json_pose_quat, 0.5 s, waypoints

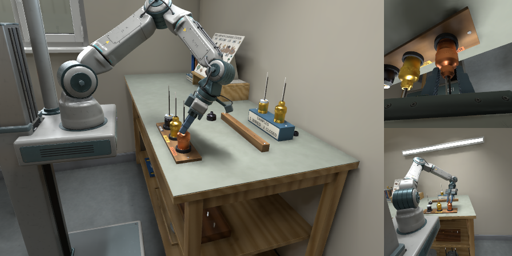R 401 -160 98, -47 18 -87, -36 -93 0, 31. Base. Camera 215 -931 432, 25 89 -39, 97 -26 2
{"arm": {"position": [0.401, -0.160, 0.098], "rotation": [0.049, -0.949, 0.177, 0.255], "gripper": 0.031}, "base": [0.000, 0.000, 0.000]}

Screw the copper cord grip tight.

{"arm": {"position": [0.401, -0.159, 0.098], "rotation": [-0.065, -0.932, -0.253, 0.250]}, "base": [0.000, 0.000, 0.001]}
